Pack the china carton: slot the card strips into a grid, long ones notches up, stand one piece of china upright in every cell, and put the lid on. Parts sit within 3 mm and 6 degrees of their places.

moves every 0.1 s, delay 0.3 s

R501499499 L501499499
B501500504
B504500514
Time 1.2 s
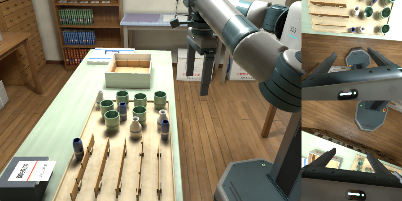C532 R553584523500600500518500402128e563555598 L542597433500600499482501598128e575554359

B509499528
B513499543
B517499555
B520500565
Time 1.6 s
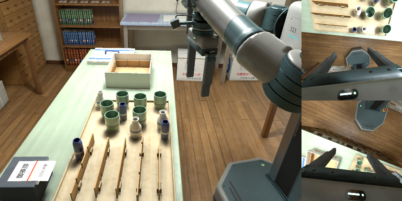C532 R551584520500600500521500402128e560555596 L542596430500600499480501598128e576554358

B523500572
B524500577
B524500578
B523500577
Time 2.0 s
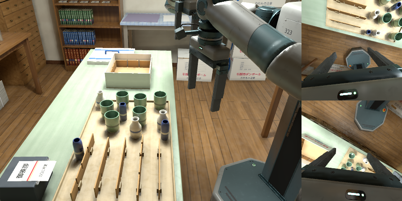C532 R537584498500600500536500407128e537555576 L544597407500600499464501593128e588554344

B521499572
B519499564
B516499554
B513500541
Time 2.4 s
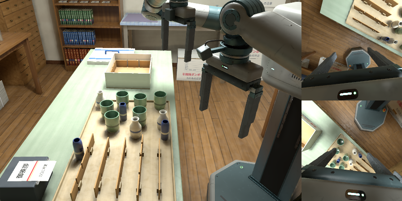C532 R526584465500600500556500417128e509555542 L552597378501600499444501583128e610554326

B509500528
hold
hold
hold
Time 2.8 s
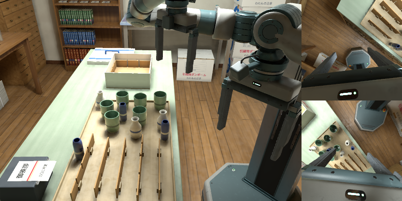C532 R523584443500600500567500426128e493555514 L561597361500600500433501574128e627554316

hold
hold
hold
hold
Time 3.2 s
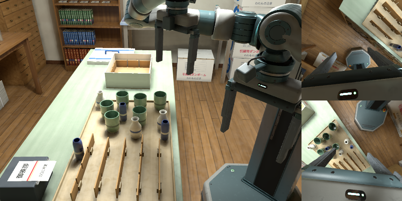C532 R523584442500600500568500427128e492555510 L562596360500600499432501573128e630554315

L502499501
hold
hold
hold
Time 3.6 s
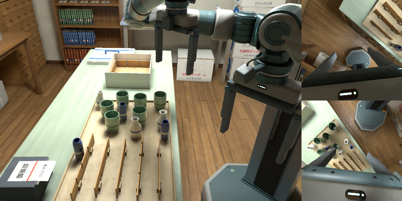C532 R523584441500600500568500427128e492555510 L562597359501600500432501573128e630554315

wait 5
R503498500
hold
hold
hold
hold
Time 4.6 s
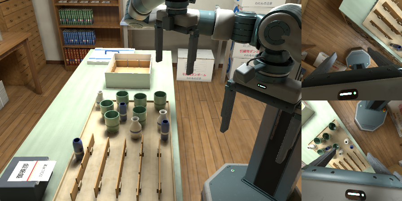C532 R523584441500600500568500427128e492555510 L562596360501600499432501573128e630554315

R500501497500504500460e501495500
R499505494500508500460e501492504
R496509490500515500460e502488504
R494512487500520500460e502487503
R492514485500523500460e502487501
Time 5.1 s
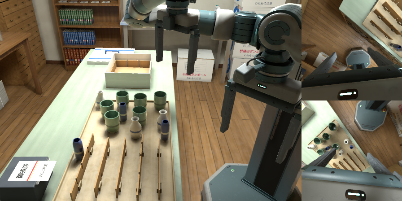C532 R523584441500600500568500426124e492554510 L562597360501600499432501573128e630554315

R491515484500524501467e502486498
R492515483499524501500e502486498
R492515483499524501500e502486496
R492515483499525500500
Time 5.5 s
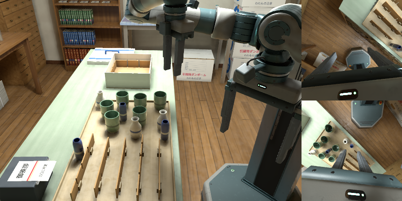C532 R521588437501600501552500415044e492550511 L562596360501600499432501573128e630554315

R491515484499525500500
R491515484500525500500
R491515483500524500500
R492515483500524501500
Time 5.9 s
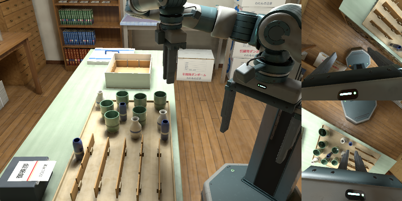C532 R518593432500600500527500404022e493545510 L562596360501600499432501573128e630554315

R492515483499524501500
R492515483499525501500
R491516483499525500500e499502487
R491516484500525500500e499502486
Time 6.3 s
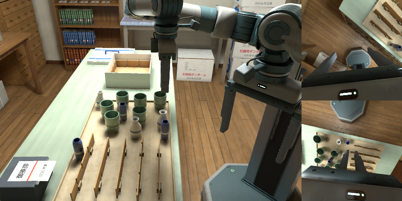C532 R515598426501600501499501400022e492547506 L562597360501600499432501573128e630554315

R491515484500525500500e499503485
R492515484500524501500
R492515483500524501500
R491515483499524501500
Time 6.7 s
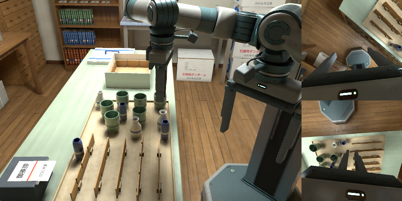C532 R511604421500600500471500404022e492548502 L562596360501600499432501573128e630554315

R491515483499525500500
R491516484499525500500
R492516484500525500500
R492515483500524501500
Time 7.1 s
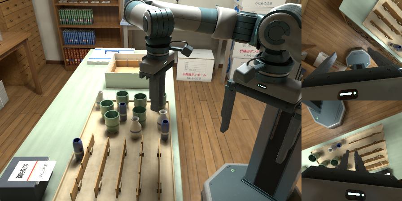C532 R508609415500600501446501416022e491550498 L562596360501600499432501573128e630554315

R492515483500524501500
R491515483500524501500
R491515484500525500500
R491515484499525500500e501504483
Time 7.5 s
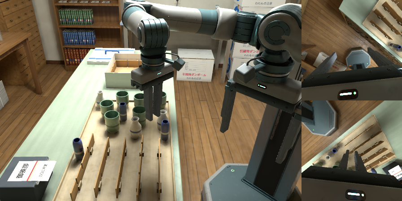C532 R505614410501600500425501434022e491552493 L562596360501600499432501573128e630554315

R491516483499525500500e501504483
R491517483500524501500e501507483
R491517482500524501500e501514480
R491519483500524501500e501517480
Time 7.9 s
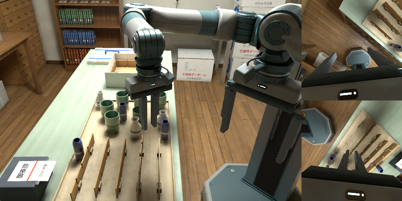C532 R502620404501600501410501457022e491554488 L562597360501600499432501573128e630554315

R491519484500524501500
R492519486499519501500
R494519488499513500500
R497514492
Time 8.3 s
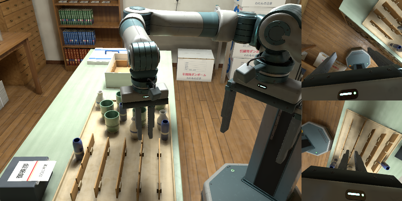C532 R499626399500600501401501484022e492557483 L562597360501600499432501573128e630554315

hold
R500502499500501501500
hold
hold
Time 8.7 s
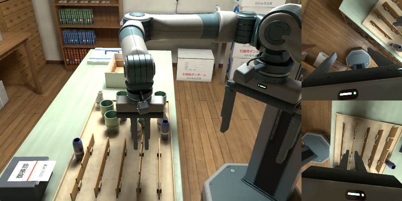C532 R496632394501600500400501502022e492561479 L562596360501600499432501573128e630554315

hold
hold
hold
hold
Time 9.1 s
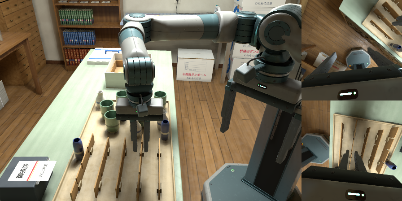C532 R496633394500600500400500502022e492561479 L562597360501600499432501573128e630554315

R500503500
R499509500499500500500
R499521500
R499531500
R500540500
R501542500500500500500
R501538500
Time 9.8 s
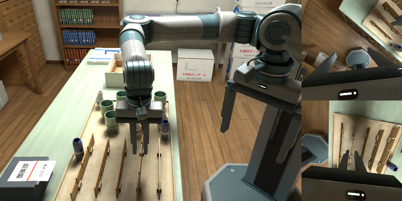C532 R496637394500600500400500502022e492563479 L562596360501600499432501573128e630554315

R501530501
R501519501
hold
hold
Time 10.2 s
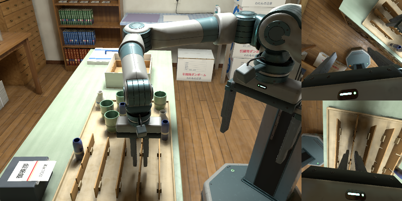C532 R495650394500600500400500502022e492570478 L562597360501600499432501573128e630554315

hold
R501499500500500500478
hold
hold
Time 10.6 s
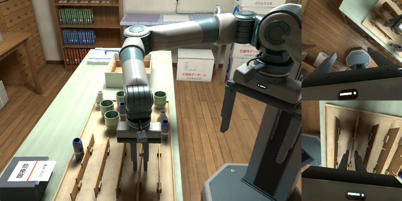C532 R495654394500600500400500502022e492573478 L562596360501600499432501573128e630554315

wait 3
R501491500
R501482500
R501469500
R501462501
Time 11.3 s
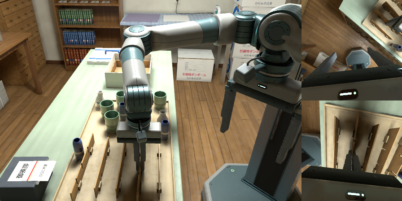C532 R495654394500600500400500502003e492573478 L562596360501600499432501573128e630554315

R502464501
R501471500
R502483501
hold
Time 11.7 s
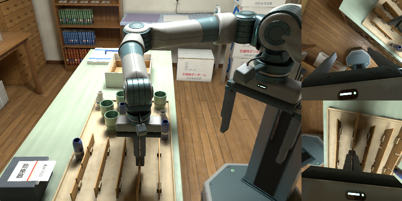C532 R495647394500600500400500502003e492569479 L562597360501600500432501573128e630554315

hold
hold
R501499500
hold
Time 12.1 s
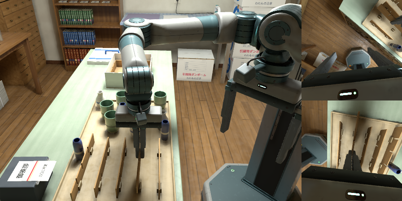C532 R496639394500600500400500502003e492566479 L562596360501600499432501573128e630554315

R501496500
R501492500
R501484500
R501477501
R500470510e499484509
R499466527500499500500e497482524
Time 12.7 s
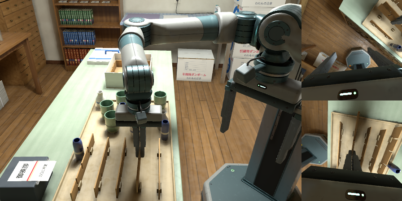C532 R496638394500600500400500502003e492565479 L562597360501600499432501573128e630554315

R498470546e496485544
R498481561500498500500e497490557
R498491569e499498564
R497497571501498499500e502501566
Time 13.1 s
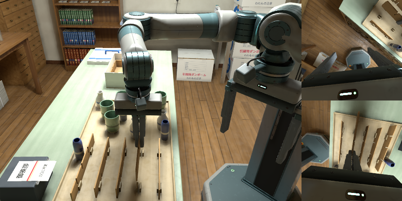C532 R495629398500600500400500502003e492561482 L562596359501600500432501573128e630554315

R497498571501498499500
R497499572501497499500
R498499572501497500500
R498499572
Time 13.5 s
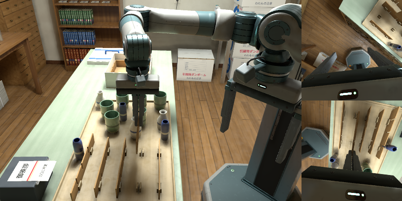C532 R494626419500600499400500500003e491558502 L562596360501600499432501573128e630554315

R498499571501498500500
R498499571501498500500
R497499571501497500500
R497499572
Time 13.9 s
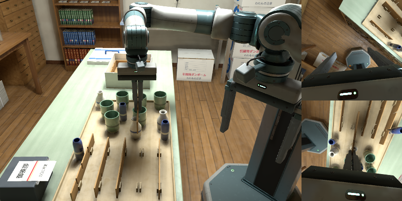C532 R492626443500600499400500497003e494560526 L562596360501600500432501573128e630554315

R497499571501498500500
R497499571500498500500
R498499571500497500500
R498499571
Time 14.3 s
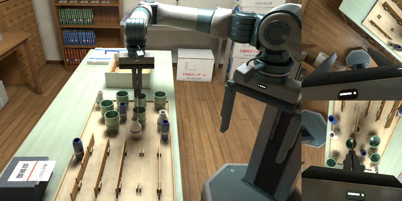C532 R490626466500600500400500494003e503562548 L562596360501600500432501573128e630554315

R498498571501498500500
R497498571501498500500
R497498571501498500500e546508540 Le498501501
R497499572501498500500e546509537
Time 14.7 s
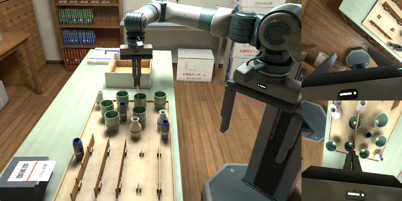C532 R489626489500600499400500492003e516564567 L562596360501600500432501573128e630554315

R498499571501498500500e545509533
R498499571501497500500e544509529
R498499571
R497499571501498500500
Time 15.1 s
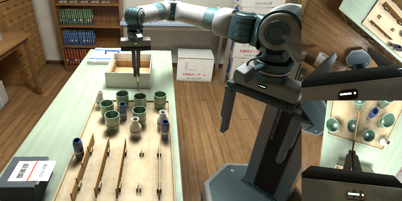C532 R487626512500600499401500489003e532566582 L562597360501600500432501573128e630554315

R497499572501498500500
R497499572501498500500e534503516
R497499571501498501500e532504514
R498500571501498501500e530505512
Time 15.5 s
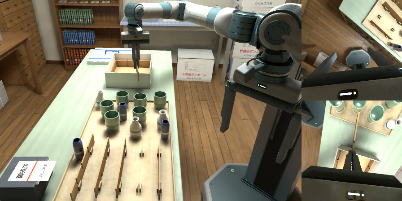C532 R485626535501600499401500487003e546569592 L562596360501600499432501573128e630554315

R498503564501498501500e524504509
R499509553501498500500
R499511536
R500508519
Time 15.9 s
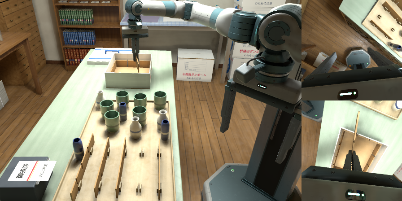C532 R484626559500600499401500484003e558570597 L562596360501600500432501573128e630554315

hold
hold
hold
hold
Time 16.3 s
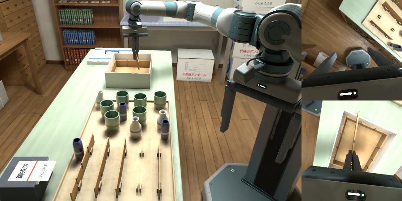C532 R483629570501600500402501483003e562571599 L562596360501600499432501573128e630554315

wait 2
R503504499
R505511499499501501500
R505517499499506501500
R504519499499510501500
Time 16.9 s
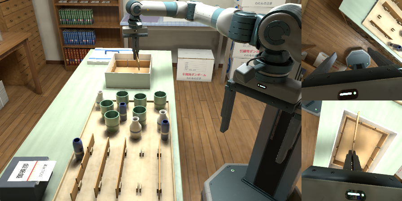C532 R483629570501600500402501483003e563571599 L562596360501600499432501573128e630554315

R502520499500515500500e501506500
R501520500500516500500
R501517500500513500500
R501513500500509500500
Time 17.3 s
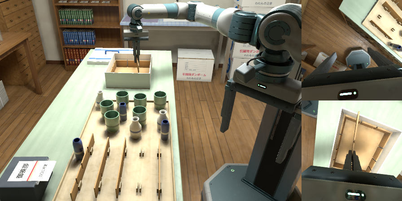C532 R484635570500600499401500489003e564571599 L562596360501600499432501573128e630554315

R502510500
R502508500
R501507500500500501500
R501505500
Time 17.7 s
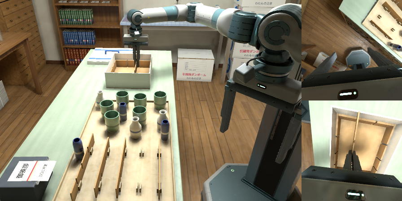C532 R484641570500600500400500504003e564573599 L562596360501600499432501573128e630554315

R501503500
hold
hold
hold
